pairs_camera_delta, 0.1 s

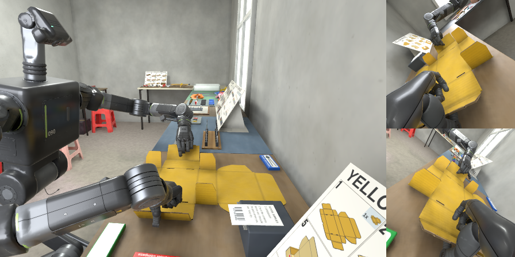R -85 235 627, 3 88 47, 18 -47 86, 25, tips 17 19 107, 16 75 107, 6 44 75, -10 40 66, -21 39 60. L -54 125 1002, 0 100 8, -2 -8 100, 26, tips 16 -19 107, 16 -75 107, 6 -44 75, -10 -40 66, -21 -39 60. Base. Camera 421, 0 -96 -28

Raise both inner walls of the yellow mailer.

R: position x=+1 y=-22 z=+5 rotation rx=-3.1 ry=-0.1 rz=+0.2 grip=-1 thumb thumb_x=+0 thumb_y=+1 thumb_z=-1 index index_x=+0 index_y=-1 index_z=+0 middle middle_x=+0 middle_y=+0 middle_z=+0 ring ring_x=+0 ring_y=+0 ring_z=-1 little little_x=+0 little_y=+0 little_z=-1 | L: position x=-1 y=-17 z=-17 rotation rx=+3.2 ry=+0.0 rz=+0.1 grip=-1 thumb thumb_x=+0 thumb_y=-1 thumb_z=+0 index index_x=+0 index_y=+0 index_z=+0 middle middle_x=+0 middle_y=+0 middle_z=+0 ring ring_x=+0 ring_y=+0 ring_z=+0 little little_x=+1 little_y=+0 little_z=+0 | base forward=+0 left=+0 turn_left=+0.0
